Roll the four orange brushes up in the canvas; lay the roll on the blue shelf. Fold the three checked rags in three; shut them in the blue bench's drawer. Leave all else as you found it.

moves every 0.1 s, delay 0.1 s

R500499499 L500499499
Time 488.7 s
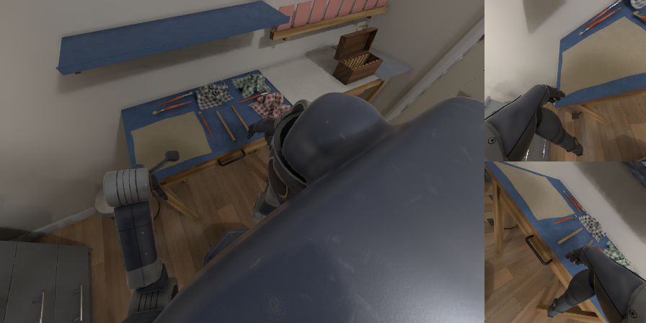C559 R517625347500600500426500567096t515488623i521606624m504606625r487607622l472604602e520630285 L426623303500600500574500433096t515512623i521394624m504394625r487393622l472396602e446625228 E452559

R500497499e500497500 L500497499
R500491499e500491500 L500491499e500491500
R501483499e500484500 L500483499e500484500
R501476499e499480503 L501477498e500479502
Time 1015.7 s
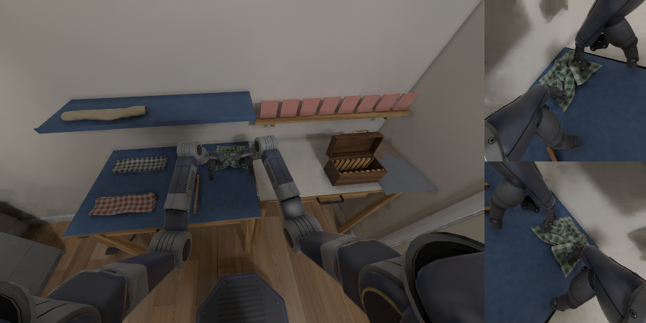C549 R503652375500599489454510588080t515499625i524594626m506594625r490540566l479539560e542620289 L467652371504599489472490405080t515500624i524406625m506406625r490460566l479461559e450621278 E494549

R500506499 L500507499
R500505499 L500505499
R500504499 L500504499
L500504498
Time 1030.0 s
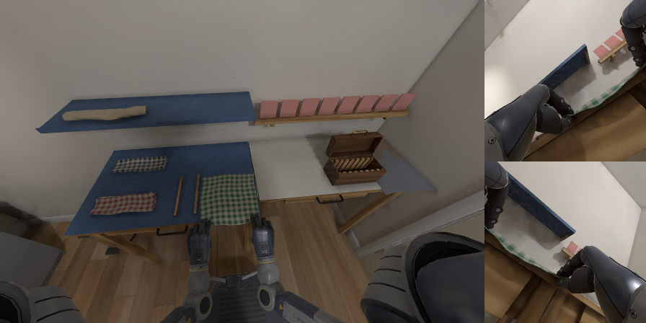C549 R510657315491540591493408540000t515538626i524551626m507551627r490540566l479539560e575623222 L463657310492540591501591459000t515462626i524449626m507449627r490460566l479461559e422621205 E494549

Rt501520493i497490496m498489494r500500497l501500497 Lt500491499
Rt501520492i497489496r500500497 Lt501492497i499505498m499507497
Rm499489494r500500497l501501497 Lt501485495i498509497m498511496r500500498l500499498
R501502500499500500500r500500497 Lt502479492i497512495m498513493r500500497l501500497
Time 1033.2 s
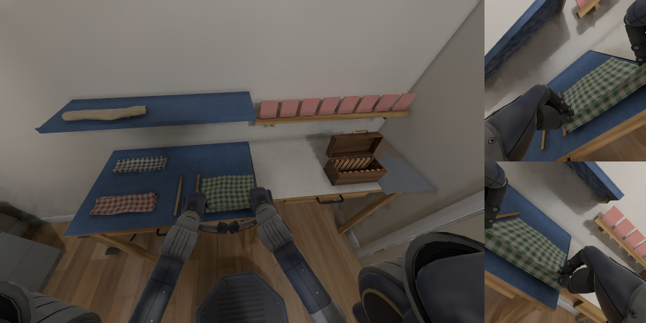C549 R509643326497596527488473595000t516541625i525550626m508550626r490543556l478542551e557628224 L462644322499596527507527404000t514457625i525451625m502452626r490458556l478458551e438627211 E494549

R499499513484500498500 L498499512483500498500
R498500513484500498500 L498500513484500499500
R499502512484500498500 L499501513484500499500
R500503512485500498500 L499503512485500499500
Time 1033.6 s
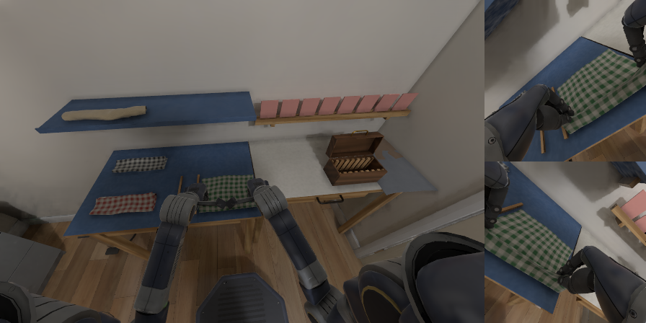C549 R509644332500600499487501599000t516541625i525550626m508550626r490543556l478542551e551633251 L461644327502600499506498400000t514457625i525451625m502452626r490458556l478458551e444633238 E494549

R499503512485500499500 L498504511486500499500
R499504512486500499500 L498505511486500498500
R499506511487500498500 L498506511487500498500
R499508510489500499500 L499507510489500499500
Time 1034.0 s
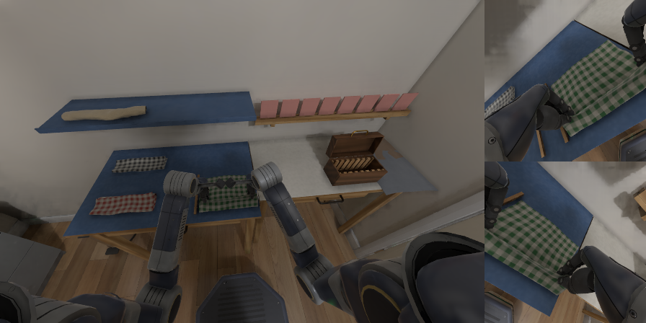C549 R508646336502598479487521597000t516541625i525550626m508550627r490543556l478542551e548631264 L461646331504598479506479402000t514457625i525451625m502452626r490458556l478458551e446632250 E494549

R499508508492500499500 L499508508491499500500
R500508505494500499500 L499509505494499500500
R500508503496500500500 L499509503497500499500
R500508502 L500507502498500500500
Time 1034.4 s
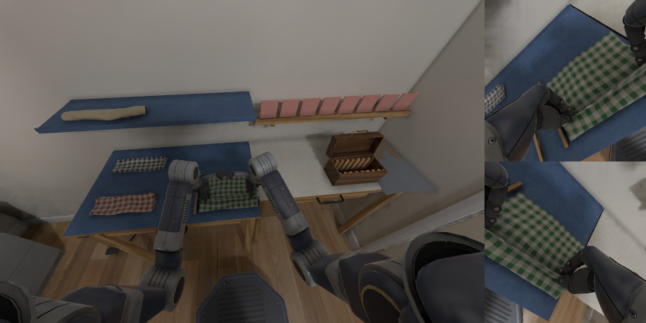C549 R508650339503594467487534593000t516541625i525550626m508550627r490543556l478542551e547629273 L460651334505594467506467406000t514457625i525451625m502452626r490458556l478458551e447630259 E494549

R500507502499500500500 L500506501499500500500
R500505501 L500504501
R500502500 L500503500500500500500
hold
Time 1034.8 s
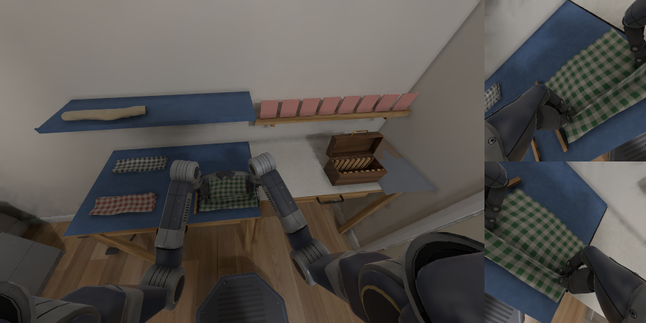C549 R508653340503594465487535593000t516541625i525550626m508550627r490543556l478542551e547629273 L460653335505594466506466406000t514457625i525451625m502452626r490458556l478458551e447630259 E494549

hold
hold
hold
R500501501507500500500t500518493 L500501502507500501500t503482493i496509496m503509495
R500502503514500501500t499505497i499501500m499502498r500499502l500499501 L500502504513500501500t502495498i499498500m504499498r500500502l500501501
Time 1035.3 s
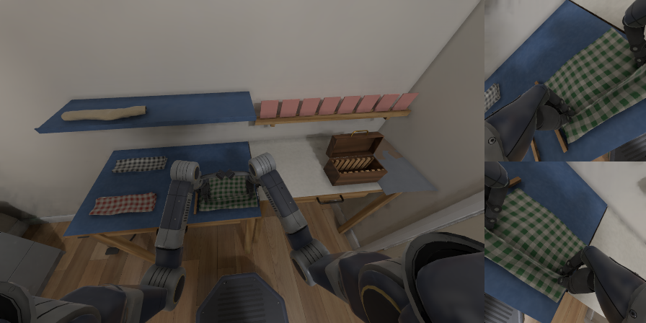C549 R508653340503595470487530594000t516541625i525550626m508550627r490543556l478542551e547629271 L460653336504595470506470405000t514457625i525451625m502451626r490458556l478458551e447630257 E494549

R500502503516500502500t499482501i501520503m500519501r500499504l500499502 L500501502515500502500t501520501i502479503m503482501r500502506l501501503
R499501503516500502500t499467500i500532501m500535500r500496507l501498507 L500500503516500502500t501538500i500465501m502467500l501503506
R499500505515500502500t500466500i499536499m499529500r500498507l501499505 L500500505515500501500m501465499r500501507l501502507
R499499507513500501500m499519498r500499505 L499500507514500501500t500522498i498480497m501478498
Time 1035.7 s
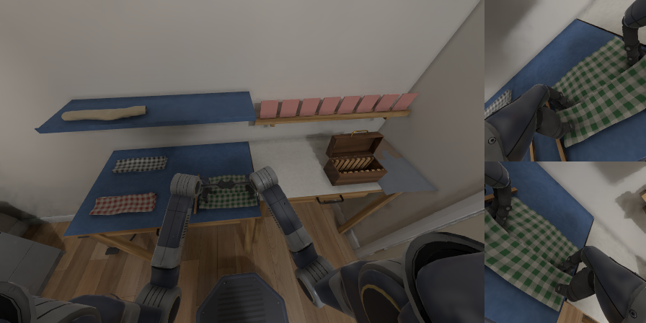C549 R507654343501600491487509599040t515519626i525572629m508575627r490540562l478540556e549632263 L460654338502599490507490401041t515482626i526425628m505426627r490459562l479461556e446632249 E494549

R499499509510500501500t500492499i499512497m499509499r500501503l500500502 L499499509511500501500i498490498m501491499r500500502
R499499510508500501500i500503499r500500502 L499499509508500501500i499495499r500500502l500500501
R500499510506500501500 L499498510506500501500t500501500m500499500
R499497509505500501500l500500501 L499497509505500500500r500500501
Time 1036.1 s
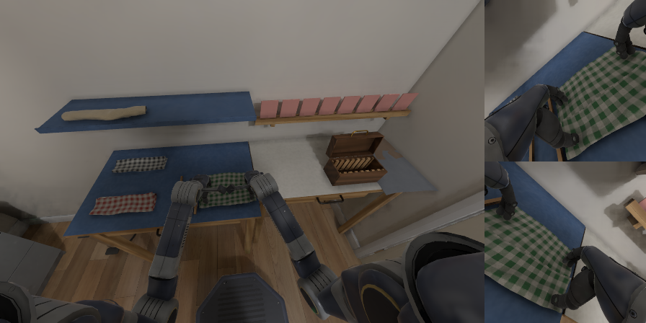C549 R507653348499600506486494599069t515505624i524589625m506589626r490540566l478540559e550632257 L460653344501600506506506400069t515496624i524411625m506412626r490460566l479461559e445633244 E494549

R499492507504501500500 L499493507504500500500
R499488504503500500500l500499501 L499489504503500500500
R500487499503500500500 L500486499503500501500
R501487493504500500500 L501486493504500501500
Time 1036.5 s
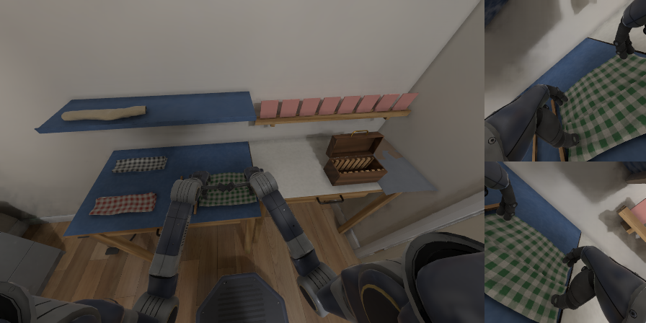C549 R507649351499599511487489599069t515505624i524589625m506589626r490540566l478539560e550632258 L459649346500599511506511401069t515495624i524411625m506411625r490460566l479461559e445633244 E494549

R501490486504500501500l501500500 L501489486504500500500
R501493481503500501500 L501493481503500500500
R502496476502500500500 L502497476502500500500
R502500473502500500500 L503500473502500500500
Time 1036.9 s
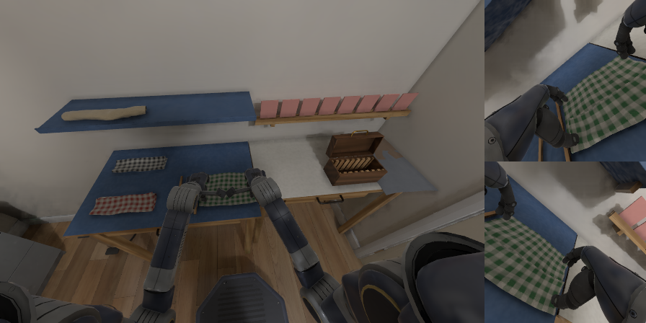C549 R507646343498599516487484598069t515505624i524589625m506589626r490540566l479539560e551633250 L460646339500599516506516402069t515495624i524411625m506411625r490460566l479461559e444633236 E494549

R502502472503500500500 L503502472503500501500
R503503472504500500500 L503503472504500501500
R503504473503500500500 L502504474503500500500
R502505476502500500500 L502505476502500500500
